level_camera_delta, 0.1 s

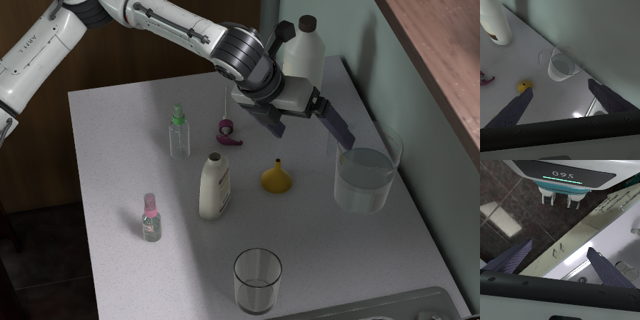R -344 830 541, 0 100 0, 59 0 80, 128. L 144 935 950, 50 84 22, 78 -34 -52, 128. Camera 2063, 2 72 69, 100 -2 0

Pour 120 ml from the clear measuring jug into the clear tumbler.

R500500500 L516518507512514497500
